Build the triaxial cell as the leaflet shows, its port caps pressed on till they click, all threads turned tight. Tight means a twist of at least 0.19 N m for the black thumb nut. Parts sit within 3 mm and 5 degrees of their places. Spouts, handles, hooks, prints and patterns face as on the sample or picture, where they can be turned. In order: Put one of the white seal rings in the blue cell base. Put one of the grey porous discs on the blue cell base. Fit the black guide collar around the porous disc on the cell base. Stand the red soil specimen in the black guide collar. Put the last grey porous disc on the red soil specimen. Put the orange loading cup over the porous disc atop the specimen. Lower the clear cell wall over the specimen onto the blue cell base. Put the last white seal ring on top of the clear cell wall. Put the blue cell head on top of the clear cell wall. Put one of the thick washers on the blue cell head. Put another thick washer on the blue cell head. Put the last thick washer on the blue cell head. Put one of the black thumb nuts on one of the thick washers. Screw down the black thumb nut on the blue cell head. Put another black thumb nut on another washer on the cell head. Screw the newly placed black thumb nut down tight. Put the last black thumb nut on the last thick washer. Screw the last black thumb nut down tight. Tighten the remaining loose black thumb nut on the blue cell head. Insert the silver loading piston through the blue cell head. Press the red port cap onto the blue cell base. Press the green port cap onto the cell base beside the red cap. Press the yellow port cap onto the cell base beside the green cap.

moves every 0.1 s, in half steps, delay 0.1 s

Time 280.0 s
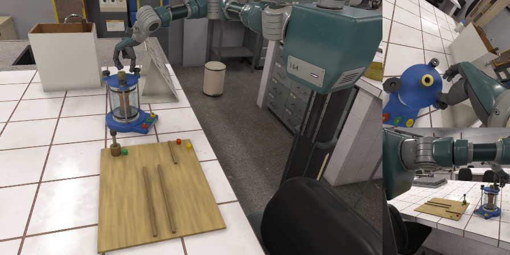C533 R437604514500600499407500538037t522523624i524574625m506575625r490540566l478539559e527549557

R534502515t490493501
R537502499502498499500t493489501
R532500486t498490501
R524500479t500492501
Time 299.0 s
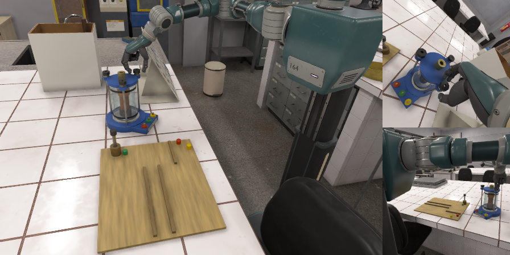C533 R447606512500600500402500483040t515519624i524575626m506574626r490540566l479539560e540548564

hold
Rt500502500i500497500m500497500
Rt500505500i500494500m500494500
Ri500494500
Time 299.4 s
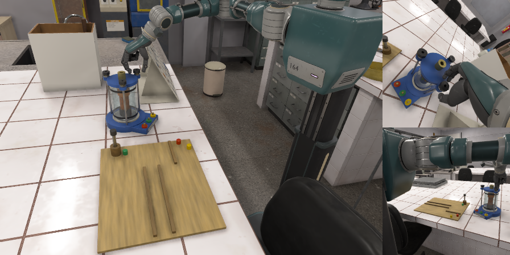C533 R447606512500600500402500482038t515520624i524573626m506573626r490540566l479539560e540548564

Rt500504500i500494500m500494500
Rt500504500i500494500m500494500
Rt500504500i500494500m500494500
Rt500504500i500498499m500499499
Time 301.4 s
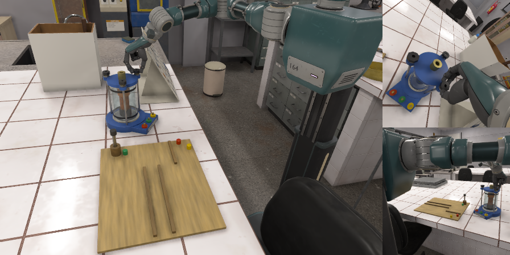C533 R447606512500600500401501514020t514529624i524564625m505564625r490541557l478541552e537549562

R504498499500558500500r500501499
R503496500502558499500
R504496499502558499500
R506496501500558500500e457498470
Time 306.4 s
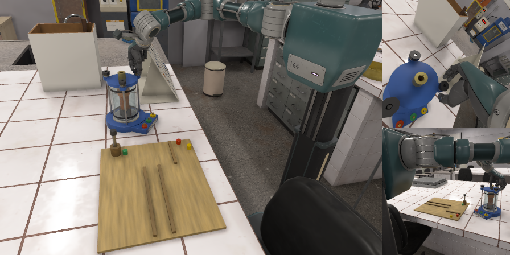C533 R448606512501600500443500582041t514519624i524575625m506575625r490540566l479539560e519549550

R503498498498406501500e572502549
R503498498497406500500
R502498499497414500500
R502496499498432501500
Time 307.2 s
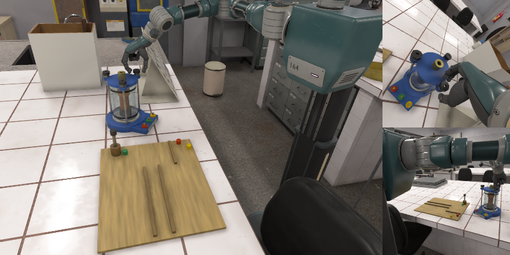C533 R447606512500600500400500497041t514519624i524575625m506575625r490540566l479539560e539548563

Rt501502500i500498500m500498500
Rt501505500i500495500m500495500
Ri500495500m500495500
Rt500504500i500495500m500495500
Rt500503500i500495500m500495500
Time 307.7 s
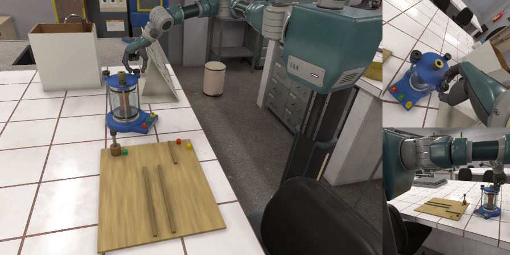C533 R447606512500600500400500498032t515523624i524570625m506570625r490540566l479539560e539548563

Rt500503500i500495500m500495500
Rt500503500i500495500m500495500
Rt500503500i500499500m500497500
Rt500501501m500500499
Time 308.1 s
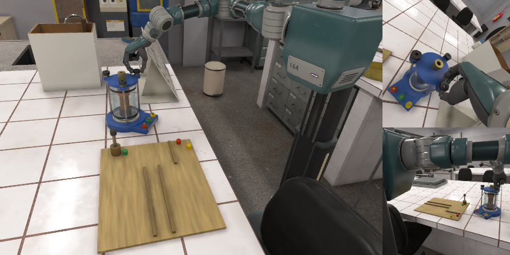C533 R447606512500600500400500498025t515526624i524566626m506565626r490540566l479539560e539548563

Rt500509498i499494498m500495498r500500499l500500499
Rt502521493i498488496m499489495r500500497l500500497
Rt503530488i498483494m499484493l501500497
Rt503528489r500500497
Rt503528489i498483495m500485494r500500497l501501498
Rl500500498
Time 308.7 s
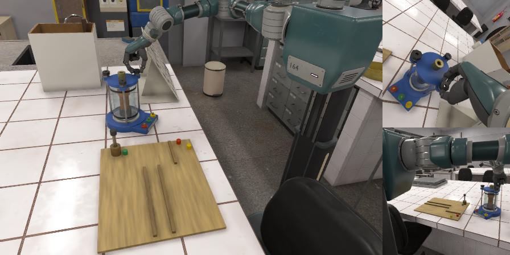C533 R447606512500600500400500498020t515529624i524564625m506564625r490540563l479539557e539548563

Rr500500497l500500498
Rr500500497l500500498
hold
R503498498500510500500r500501497l500501498
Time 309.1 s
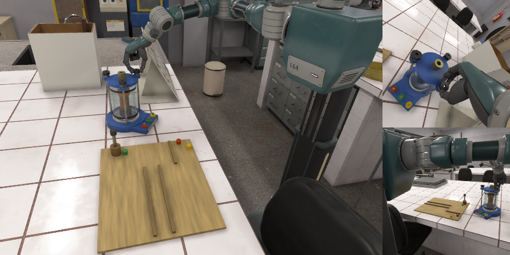C533 R447606512500600500400500498020t515528624i524564625m506563625r491540560l479540554e539548563

R503498498500522500500
R504498499500536500500
R504498499500546500500t505529489r499501499l500501498
R504498499502552499500
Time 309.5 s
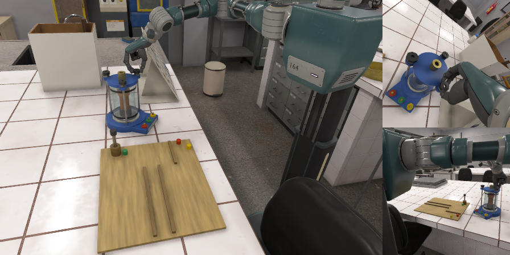C533 R447606512500600500401500514020t513528624i524563625m507564625r491541557l479541552e537548562

R503498500502554499500t509529489r499501499
R503498500500554500500
R503496500500552500500
R504496499502540499500t511529489r500502499
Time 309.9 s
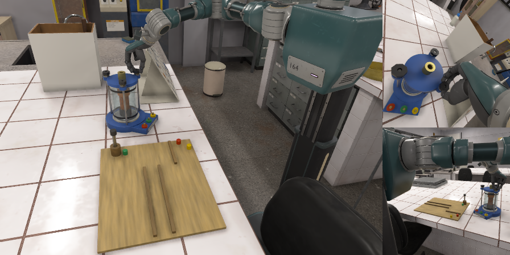C533 R447606512500600499414500550020t511529624i525562625m507564625r490542556l478542551e530549558

R504498499503526500500
R504496499500520500500t512529488
R504496499500518500500
R503498500500518500500
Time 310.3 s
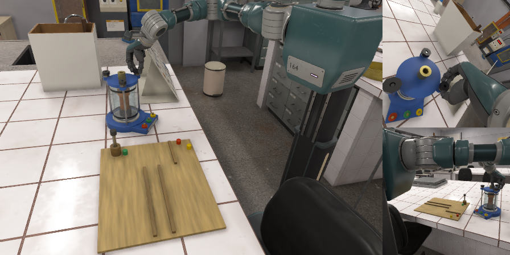C533 R447606512500600500428500569020t511529624i525563625m507564625r490543555l478542551e525550555

R503496500500518500500t512529488
R504496499500518500500
R503496500500520500500
R503496500500520500500
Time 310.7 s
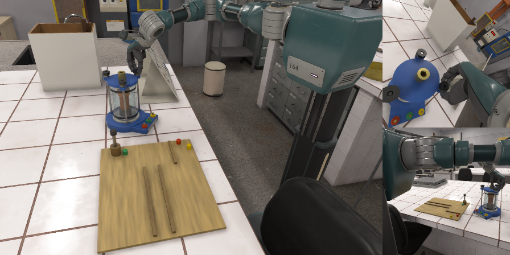C533 R447606512500600500437500578020t513528624i525563625m507564625r490543555l478542551e522550553

R503496498500518500500
R503496498500518500500t512530488i496484494
R502496499500518500500
R503496500500518500500
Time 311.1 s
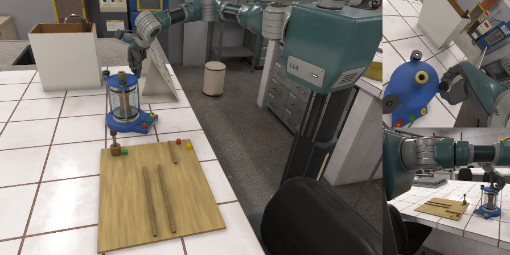C533 R447606512500600500448500585020t513528624i525563625m507563625r490543555l478542551e519551551

R504496499500520500500
R504496499500520500500t513530488
R502496499500518500500
R502496499500518500500
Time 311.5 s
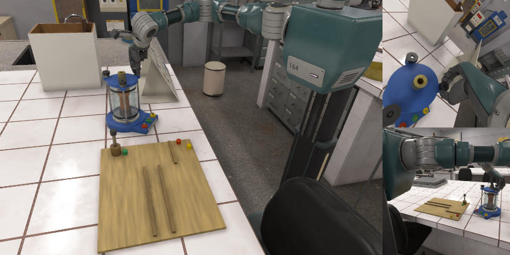C533 R447606512500600500460500592020t514528624i524563625m507563625r490543555l478542551e517551548

R504496499500520500500
R502498499500496500500
Rt515530488
hold
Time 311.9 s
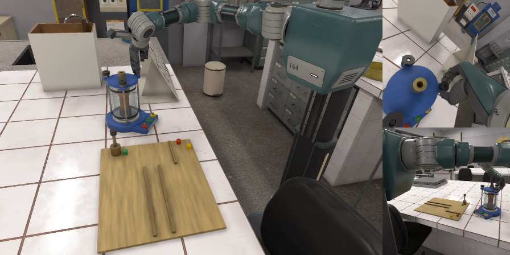C533 R447606512500600500466500594020t513528624i524563625m507563625r490543555l478542551e516552547

R502498499
hold
R502498499500504500500
R502498499500510500500
R502498499500516500500
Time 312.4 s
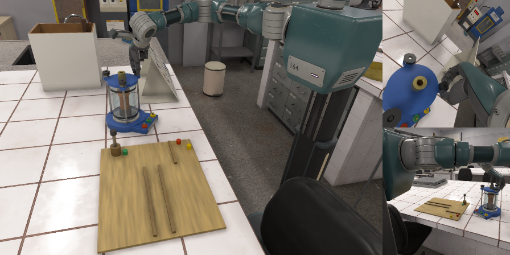C533 R448606512500600500464500593020t514528624i524563625m507563625r490543555l478542551e516552547

R502498499500522500500
R502498499500528500500t516531487
R504498499500492500500
hold
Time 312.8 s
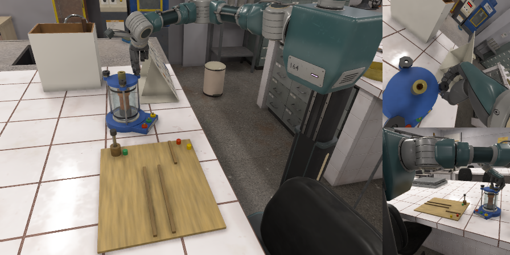C533 R447606512500600500477500597020t511528624i524562625m507564625r490543555l478542551e513552545

hold
R502498499
hold
Rt509516495i498491497m499493497
Rt501500500i500499500m500499500
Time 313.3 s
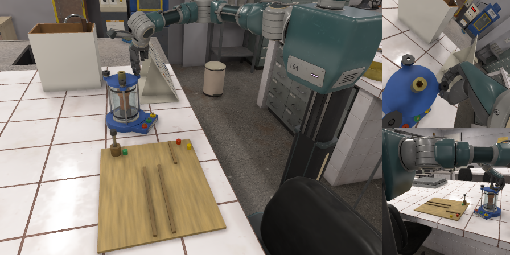C533 R448606512500600500468500595020t514528624i524563625m507563625r490543555l478542551e515552547

Rt500499500i500501500m500501500
Rt501499500i500502500m500502500
Rt502499500i500503500m500502500
Rt502498500i500503500m500503500
Rt502493500i500508500m500509500r500498504l500499503
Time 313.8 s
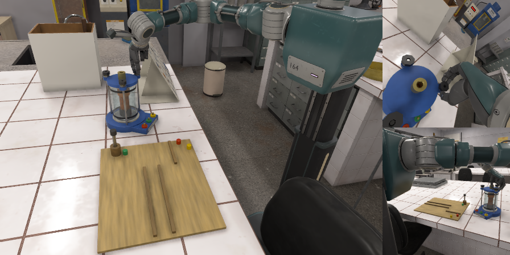C533 R447606512500600500469500595025t513525624i524565626m507566625r490543555l478542551e515552547

Rt501492500i500508500m500509500
Rt501495500r500498507l501498506
Rr500500504l500499503
Rr500500504
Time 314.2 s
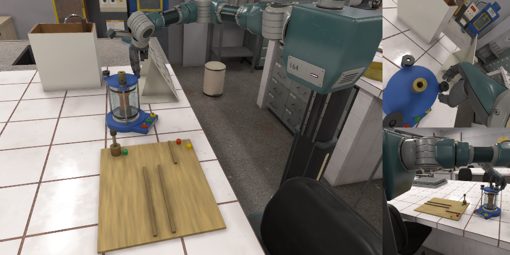C533 R447606512500600500469500595041t515518624i524574626m507575626r490541560l478540554e515552547

Rr500500502l500500502
Rt500501501r500500502
Rr500500502
Rt500501500l501500502
Rr500499501
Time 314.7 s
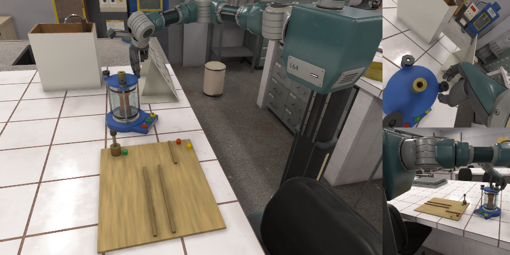C533 R447606512501600500469500595041t515519625i524574626m507575626r490541565l478539558e515552547

Rr500499501
hold
R503486498500496500500
R501462494500490500500
R500452490500480500500
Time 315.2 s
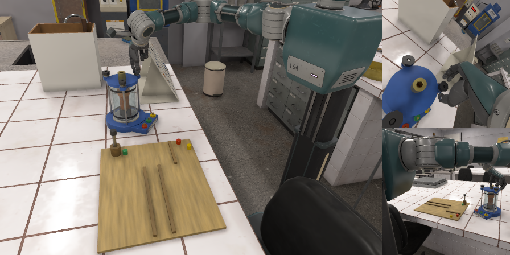C533 R447604512501600500467500594041t515519624i524574626m507575626r490540566l479539559e515552547

R499458486500470500500
R500470483500464500500
R500480483500462500500
R500486483500462500500
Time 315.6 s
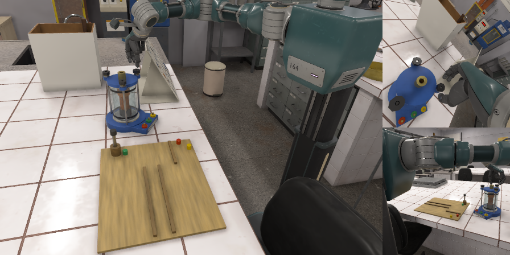C533 R447596509501600500446500584041t515519624i524574626m507575626r490540566l479539559e517550549

R498488481498462501500
R498492481498462501500
R500494483500464500500
R500496483500464500500
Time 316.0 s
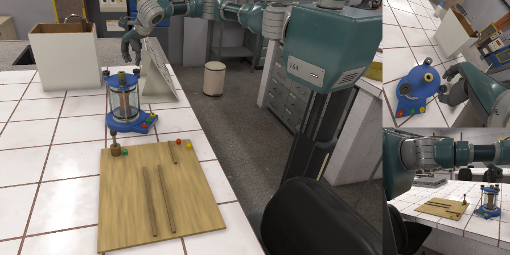C533 R446594505501600500424501565041t515519624i524574626m507575626r490540566l479539559e520550551

R497496482498462501500
R498496481498462501500
R500498483500462500500
R500498483500462500500
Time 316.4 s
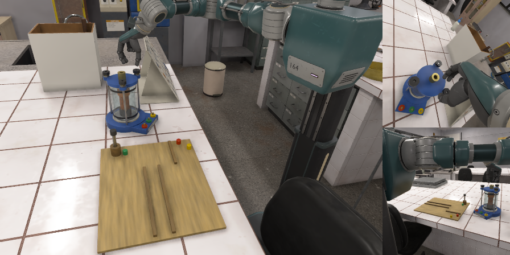C533 R444594501501600500409501541041t515519624i524574626m507575626r490540566l479539559e523549554

R500498483500462500500
R500500483498464501500
R498500484498464501500
R497498482500462500500
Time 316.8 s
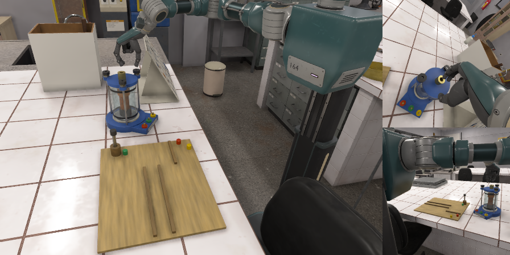C533 R444594498500600500401500514041t515519624i524574626m507575626r490540566l479539559e526549555

R498498481500462500500
R498498481498462501500
R500498483498464501500
R500498483500464500500
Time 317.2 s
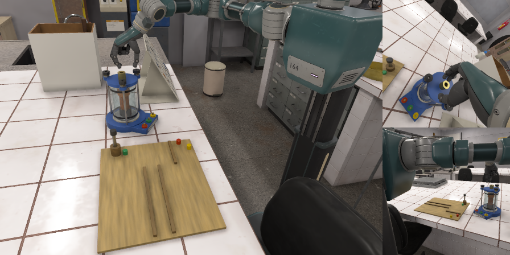C533 R442594494500600500401500485041t515519624i524574626m507575626r490540566l479539559e527549556

R500500483500462500500
R497500482500462500500
R498498481500462500500
R500498483500462500500
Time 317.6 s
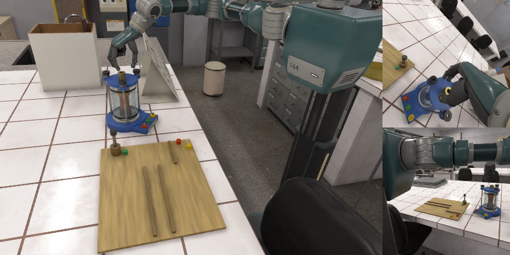C533 R441594491500600500409500458041t515519624i524574626m507575626r490540566l479539559e526549556

R500498483498462501500
R500498483498462501500
R500500483500462500500
R498502481500462500500
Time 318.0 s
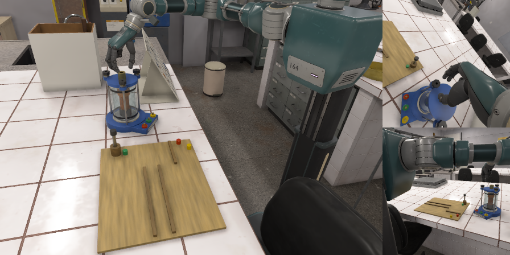C533 R440594487500600500425500434041t515519624i524574626m507575626r490540566l479539559e524549554

R498506481500462500500e479500486
R498514484500466500500e479500486
R499522488500474500500e484502489
R502522493500482500500
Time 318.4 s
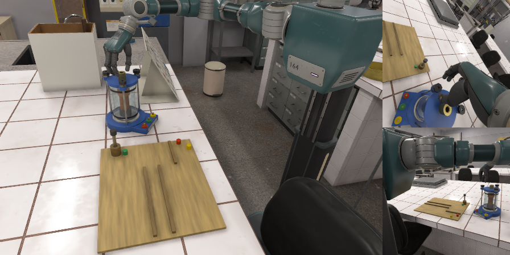C533 R439597483500600500445500417041t515519624i524574626m507575626r490540566l479539559e520550551

R503510498
hold
hold
hold
hold
